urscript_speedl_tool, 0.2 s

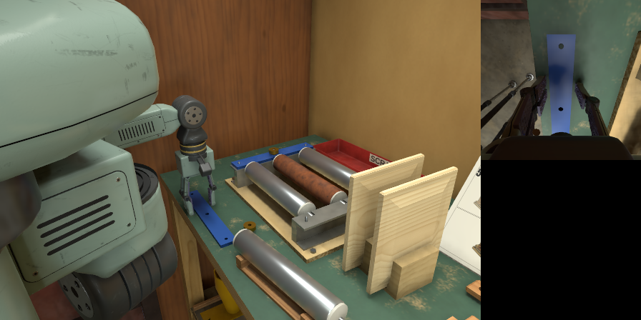R -132 470 760, 0 100 0, 89 0 45, 52. Base. Camera 477, -2 42 91, 100 6 0

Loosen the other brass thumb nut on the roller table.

speedl(in_tool([0.002, 0.005, -0.030, 0.00, 0.00, 0.00]), a=5)
rq_move(145)
set_base([0.000, 0.000, 0.00])
